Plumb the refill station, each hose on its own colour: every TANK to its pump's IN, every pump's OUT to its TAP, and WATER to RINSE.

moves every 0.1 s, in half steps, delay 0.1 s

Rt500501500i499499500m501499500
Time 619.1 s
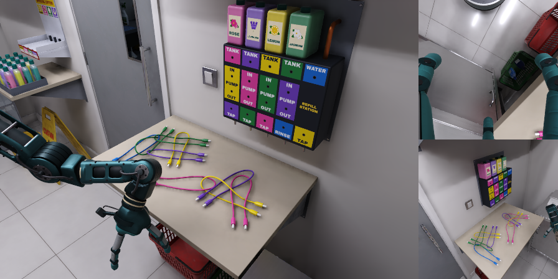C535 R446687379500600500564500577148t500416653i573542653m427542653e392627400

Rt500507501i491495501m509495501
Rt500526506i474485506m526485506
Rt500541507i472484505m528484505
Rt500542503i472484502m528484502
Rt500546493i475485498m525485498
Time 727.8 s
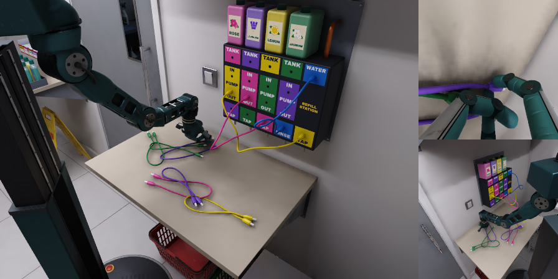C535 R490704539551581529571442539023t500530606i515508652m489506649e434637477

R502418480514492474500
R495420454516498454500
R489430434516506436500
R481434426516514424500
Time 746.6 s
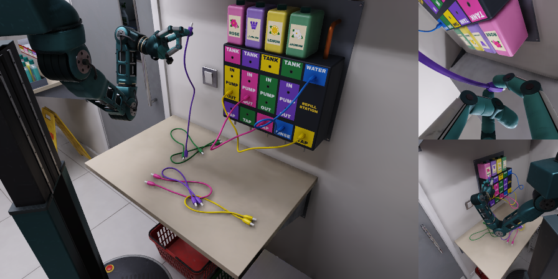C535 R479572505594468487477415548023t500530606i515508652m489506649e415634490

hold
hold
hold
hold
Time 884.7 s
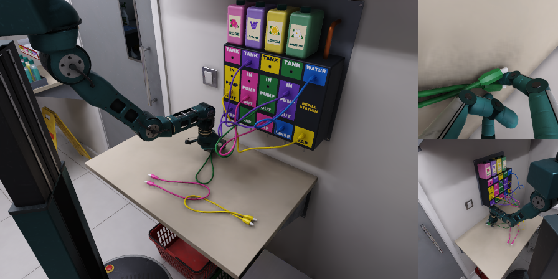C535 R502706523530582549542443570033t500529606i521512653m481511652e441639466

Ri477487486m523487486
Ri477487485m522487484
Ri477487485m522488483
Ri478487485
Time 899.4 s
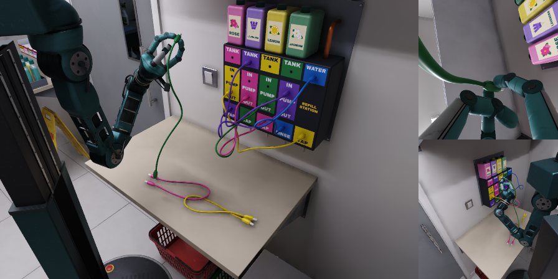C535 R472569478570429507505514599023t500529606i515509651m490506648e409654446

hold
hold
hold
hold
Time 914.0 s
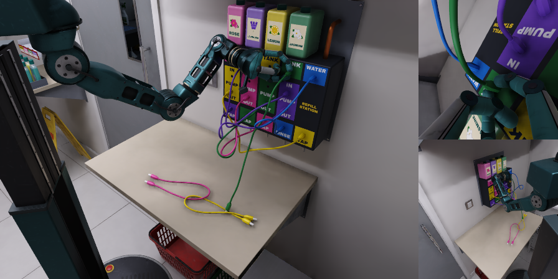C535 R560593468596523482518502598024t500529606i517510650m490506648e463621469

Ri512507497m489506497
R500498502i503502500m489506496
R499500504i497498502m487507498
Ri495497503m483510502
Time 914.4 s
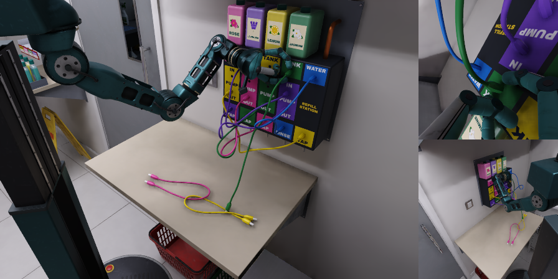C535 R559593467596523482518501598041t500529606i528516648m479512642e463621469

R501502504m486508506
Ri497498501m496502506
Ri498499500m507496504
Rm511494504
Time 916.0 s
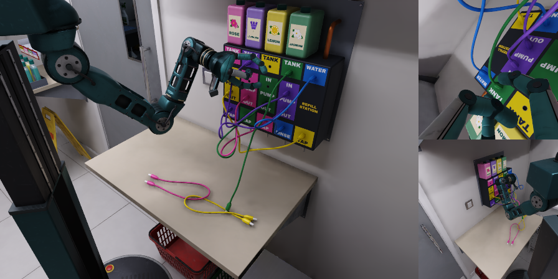C535 R534598454593533483512517598037t500529606i522513652m478513652e448638460

R440590406476496526500
R432590414476496526500
R425592421476494528500
R423594429475494530500
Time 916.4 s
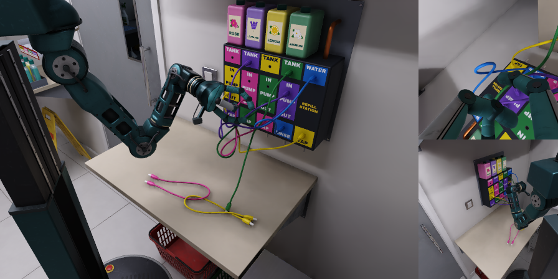C535 R521618435586547480503535594037t500529606i522513652m478513652e431650446

R421596436475496533500
R423604449469496539500
R428614464464492544500
R443626482460488547500
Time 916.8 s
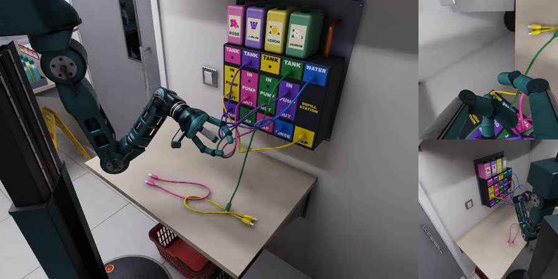C535 R505639422573562473488552585037t500529606i522513652m478513652e409655437

R462632498458484546500
R483638511456478546500
R501640523456472544500
R515636534461466541500
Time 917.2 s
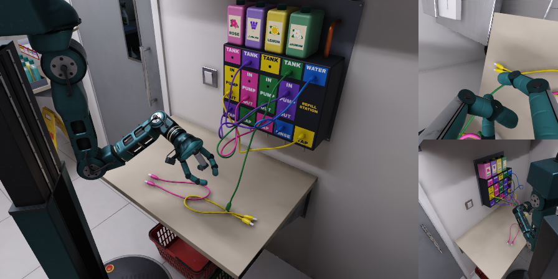C535 R497667422556573460458566562037t500529606i522513652m478513652e399655433

R522626541465462538500
R527602547471464531500
R527576547477468524500
R522548539485476515500
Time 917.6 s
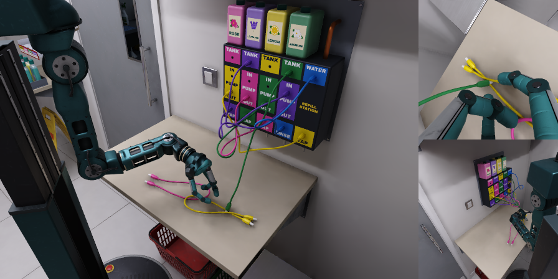C535 R502690430548575454431565532037t500529606i522513652m478513652e403655435

R515526526492484509500
R507510514497492504500
R503502505500498502500
hold
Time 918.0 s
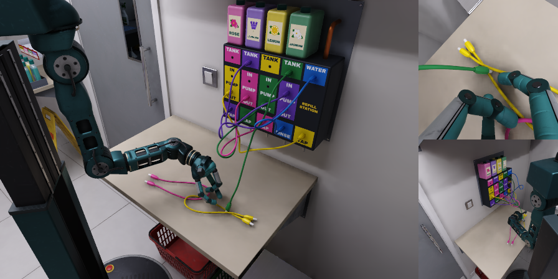C535 R505696435548574454424562520037t500529606i522513652m478513652e405655436

hold
R510500490500496500500
R520502482500494502500
R527506477500494502500
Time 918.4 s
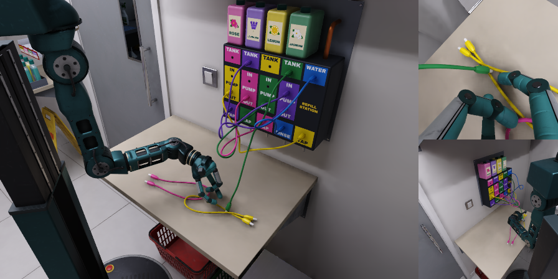C535 R505696434548575454424562520037t500529606i522513652m478513652e405655436

R531506480500496500500
R530506482500496500500
R528506485
R520504490
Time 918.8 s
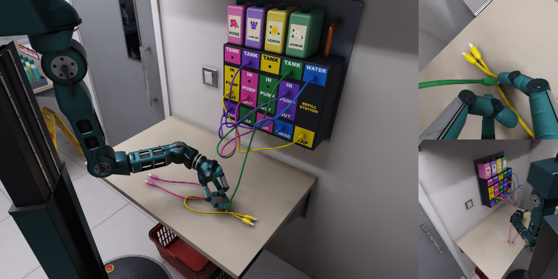C535 R512697430549575456422561517037t500529606i522513652m478513652e409655437

R514504493
hold
hold
hold
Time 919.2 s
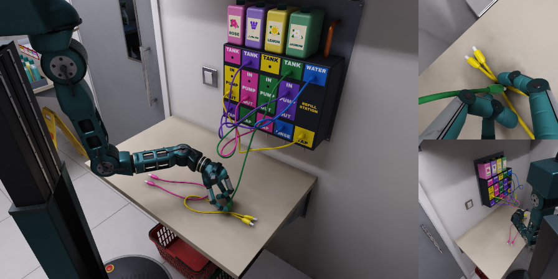C535 R514698428549575456422561517037t500529606i522513652m478513652e410654437

Ri491495500m508495500
Ri479488491m520489493
Ri478487488m522487489
Ri478487484m522487484
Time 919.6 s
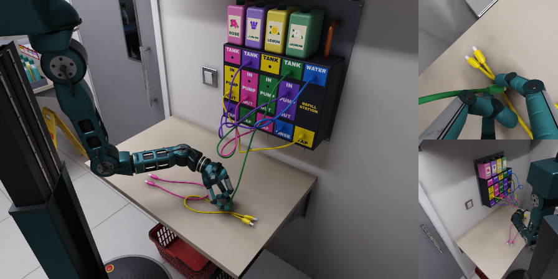C535 R514698429549575456422561517025t500529606i514508651m485509651e410654437

Ri478487484m522487484
hold
Ri478487484
hold
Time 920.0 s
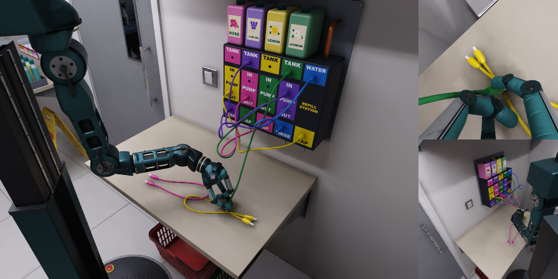C535 R514698429549575456422561517023t500529606i512507650m487508650e410654437

hold
R498484500500504500500
R491470496502512502500
R466474485504534503500
R436482472504554499500
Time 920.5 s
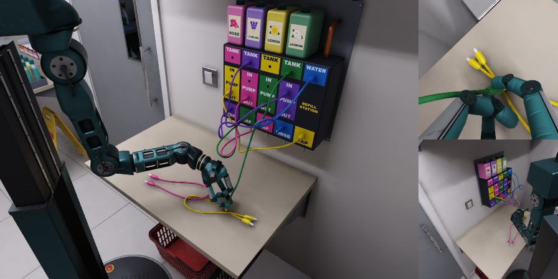C535 R513694428546576454423560522023t500529606i512507650m486508650e411654438

R419462467504562480500
R416430464502556460500
R432396473505540446500
R451374488508522440500
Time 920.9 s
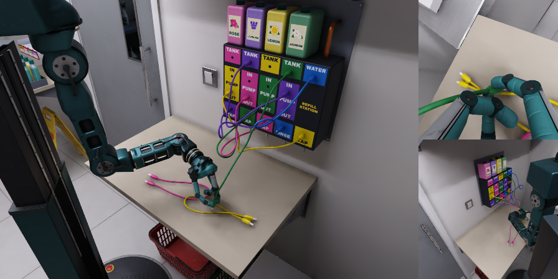C535 R497684421539570440449570550023t500529606i512507649m486508650e405655436

R470362506512508441500
R485362523517498446500
R499364543523494450500
R509368555529490451500
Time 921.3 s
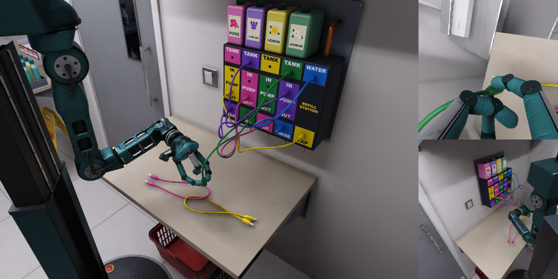C535 R492656423562557446481577561023t500529606i512507649m486508650e400655433

R521376564535490452500
R535380567539492453500
R551386568544496454500
R562392566546498457500
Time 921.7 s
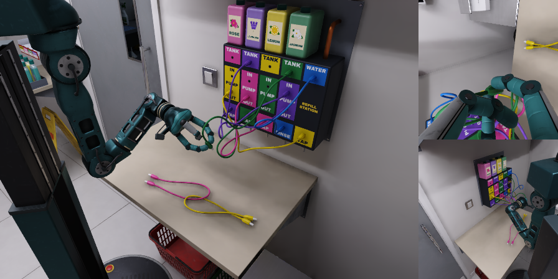C535 R498630437582545463501562578023t500529606i512507649m486508650e412654441

R573396562552500458500
R581402560555500461500
R592418558562498468500
R600440560568494476500
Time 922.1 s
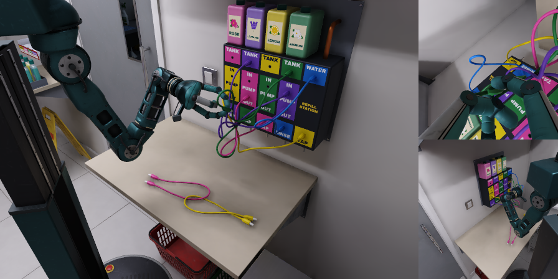C535 R514609450593530478514526595023t500529606i512507649m486508650e433646457

R599484566571490491500
R590526568568486506500
R572548566552488515500
R551546558536490516500
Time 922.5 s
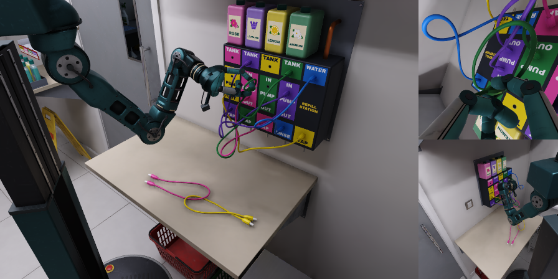C535 R533607464595533499509478597023t500529606i512507649m486508650e448637462

R533532546518494510500
R520516529507496506500
R509504516502498502500
R503502505
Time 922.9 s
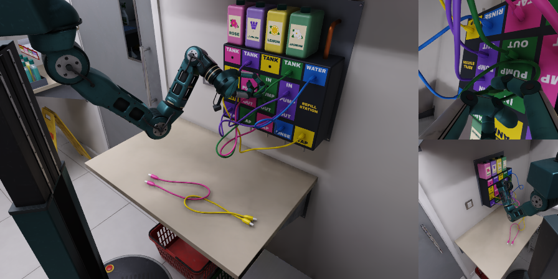C535 R540613473592538506507467594023t500529606i512507649m486508650e451635464

hold
hold
hold
hold
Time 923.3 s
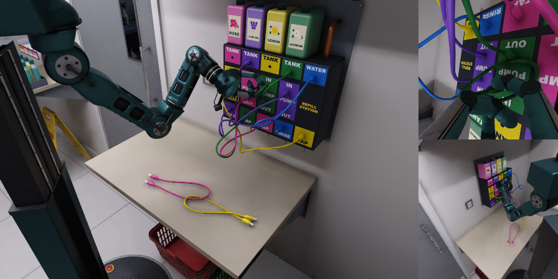C535 R540613473592538507507467594023t500529606i512507649m486508650e451635463

hold
R507498508505502497500
R511498515507502495500
R513498517
R511498515502500498500
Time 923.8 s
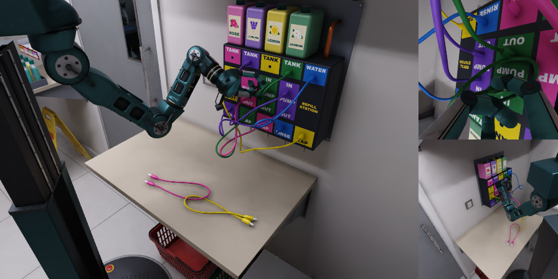C535 R541613475593536507507464593023t500529606i512507649m486508650e451634464

R510498512
R510500512
R508500510
R508500512
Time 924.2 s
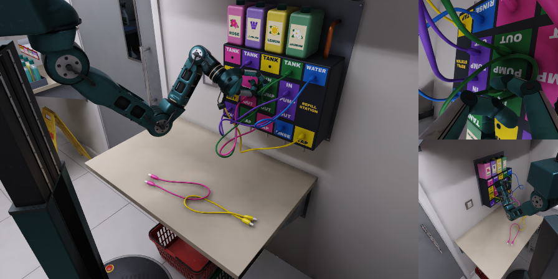C535 R543613477593535507506464593023t500529606i512507649m486508650e451633465

hold
hold
hold
hold
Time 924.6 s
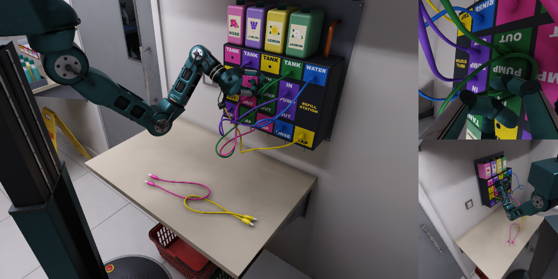C535 R543612477593535507506463593022t500529606i511507648m486508650e452633465

R512506521
R520508531500498502500
R520510531
R518508530
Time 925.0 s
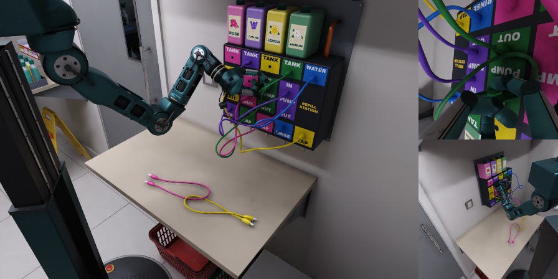C535 R544613478593535508506463593022t500529606i511506648m486508650e452632466

R518508530
R516508532497498504500
hold
hold
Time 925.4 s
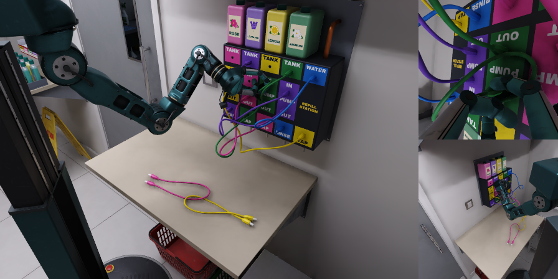C535 R545613479593535508506463593022t500529606i511506648m486508650e452632466

hold
R509504516
R505500507498500502500
R500500502
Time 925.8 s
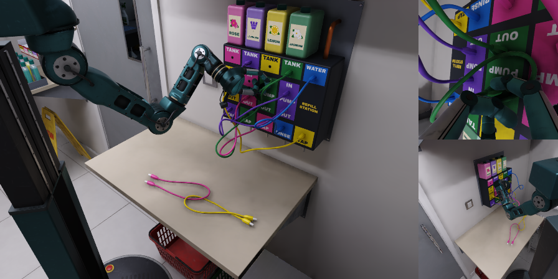C535 R545613479593535508506463593022t500529606i511506648m486508650e452632466

R496498499
R496498499
hold
R498498498500502500500
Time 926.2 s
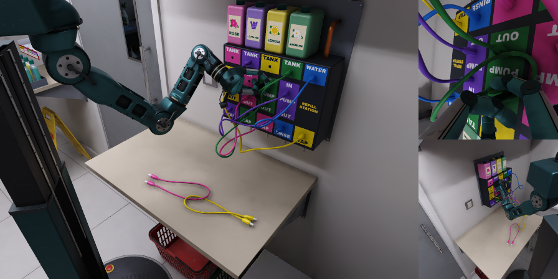C535 R545613479593536508506464593023t500529606i511507648m486508650e452632466

hold
hold
Ri495497495m505497496
Ri511506497m488507498
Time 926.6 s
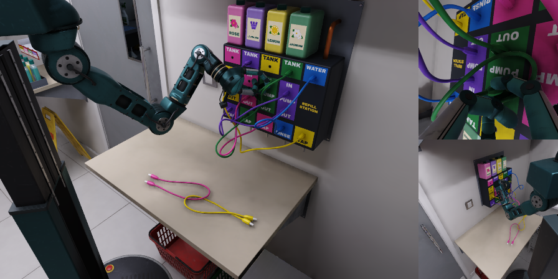C535 R545613479593535507507464593023t500529606i512507648m485509650e452632466

R498498500m489506497
Ri511506497m489506497
Ri510506502m495503502
Ri504502506m500500505
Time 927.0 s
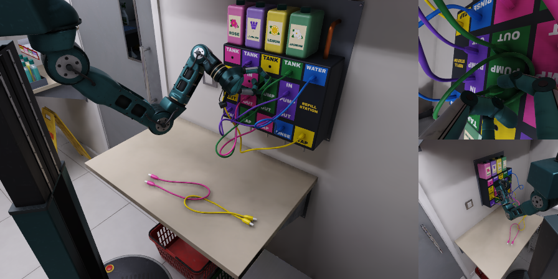C535 R544612478593535507507464593040t500529606i524514645m475514647e452632466

Ri498499505m503498505
Ri497498504
Ri497498502
hold
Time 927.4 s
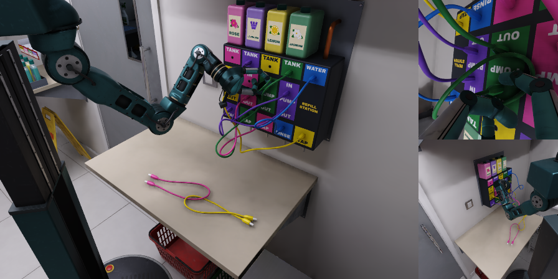C535 R544612478593535507507464593037t500529606i523513652m478513652e452632466

Rm500500501
hold
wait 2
R487492501
R471480504
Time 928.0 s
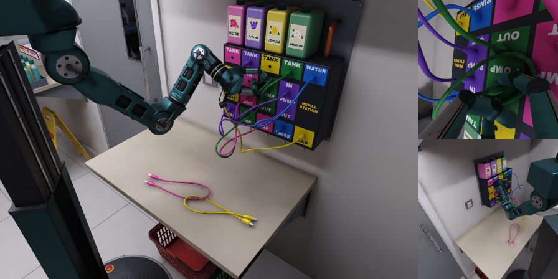C535 R544612478593535507507464593036t500529606i522513652m479512652e452632466

R455466501498498500500
R446456495496498499500
R442458484494498501500
R444466474491496502500
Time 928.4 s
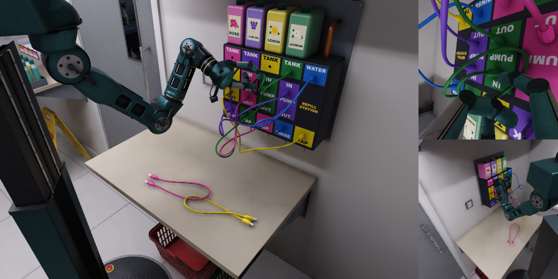C535 R533604477593535507505466594036t500529606i522513652m479512652e450633468

R446486466488492508500
R449504463485490511500
R453524463483490515500
R456534466483490515500
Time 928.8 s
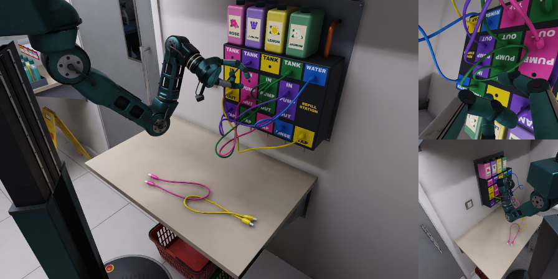C535 R522605470590542510501476597036t500529606i522513652m478512652e448636466

R461544471482488517500
R463548474482486517500
R464552478484486519500
R463552482484486519500
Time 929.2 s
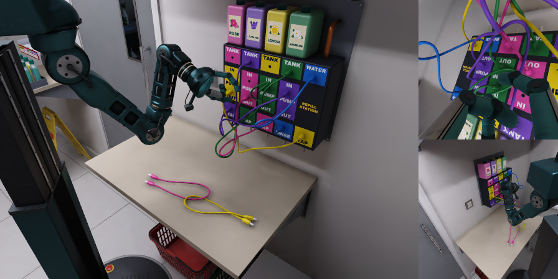C535 R515613465584552512494487599036t500529606i522513652m478512652e444640462

R464552486484484519500
R464552488484482517500
R463552492486482518500
R462552496488480518500
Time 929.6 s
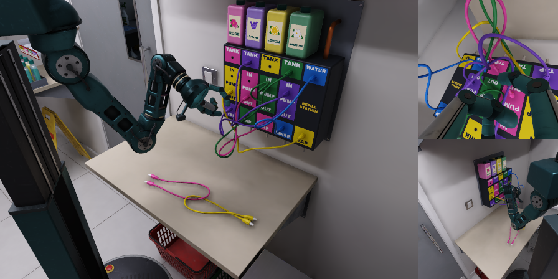C535 R506626462574565515482497598036t500529606i522513652m478512652e435646455

R461552502488478520500
R460552506490478518500
R459552512490476518500
R458550514492476517500
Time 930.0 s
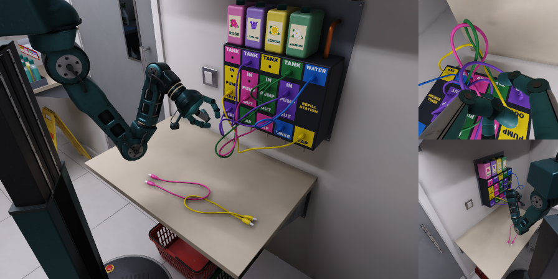C535 R498637464562576521467501594036t500529606i522513652m478512652e427650450

R459548518492476517500
R459546518494476519500
R457546520496474520500
R455548519496474520500
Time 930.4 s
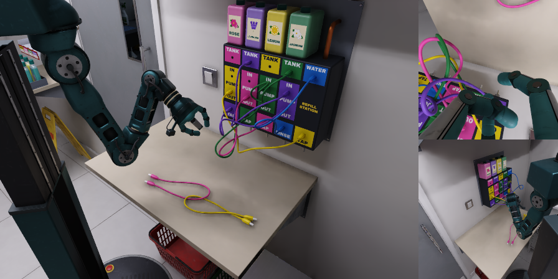C535 R489647467548584527451500587036t500529606i522513652m478512652e421652446

R449556520495470522500
R441566518496466528500
R428580511496462536500
R418594501496460546500
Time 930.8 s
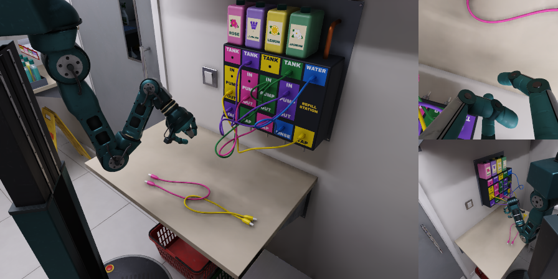C535 R478658471528591532435494576036t500529606i522513652m478512652e415654443

R413602486497460553500
R414602472499462555500
R413598465502464558500
R415592468506464557500
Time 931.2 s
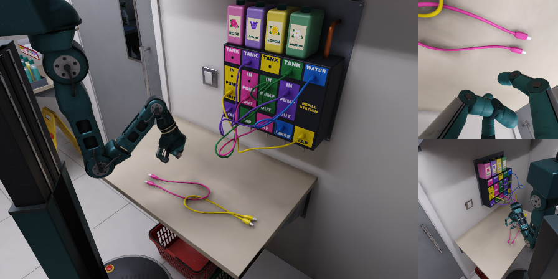C535 R456681466478592532424464553036t500529606i522513652m478512652e403655435

R423580478508468549500
R437564487507474536500
R456544495503480523500
R472528498501488515500
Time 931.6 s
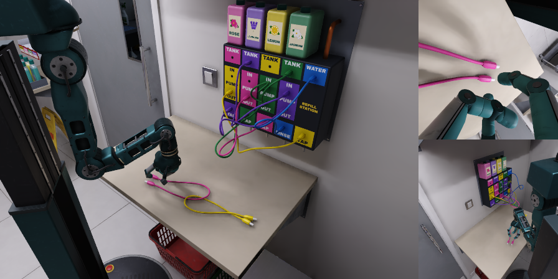C535 R442695463448580528428441536036t500529606i522513652m478512652e399655434

R486512499501494506500
hold
hold
R502500500
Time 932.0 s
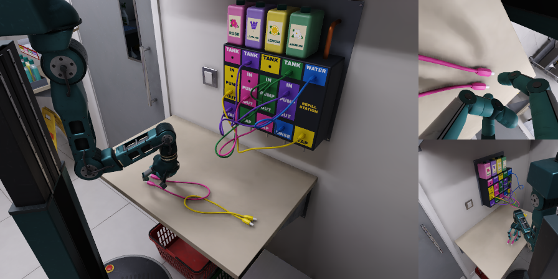C535 R440696463445579527429438534036t500529606i522513652m478512652e398655433

R502502500
R500512500500500502500
R498522500
R498530500
R498532500
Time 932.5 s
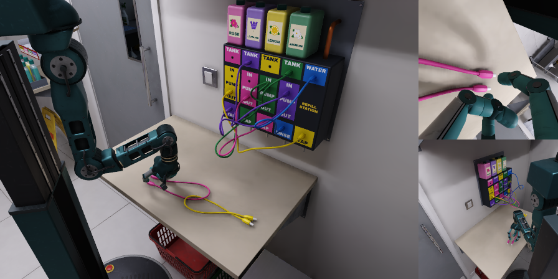C535 R440699463444578527430438534036t500529606i522513652m478512652e398655433

R500530500500500500500
R500526500
R500520500
R500514498
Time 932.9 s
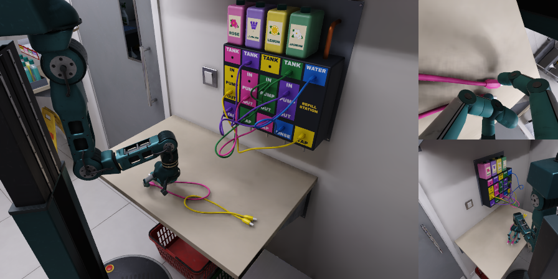C535 R440705463444578527430437534036t500529606i522513652m478512652e398655433

hold
R500502500
hold
Rm499500500
